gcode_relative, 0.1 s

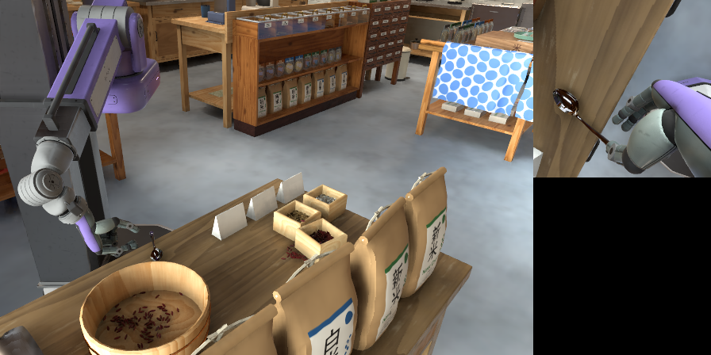R 177 -457 698, 85 44 -29, -19 -26 -95, 22, tips 15 29 122, 24 66 123, 6 66 123, -8 32 78, -19 32 71. Camera 441 -1275 1300, 5 88 -47, 100 -4 3

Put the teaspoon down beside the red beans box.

G91 G1 X-2.0 Y1.9 Z-3.4 A1.7 B-3.3 C0.5 S22.0
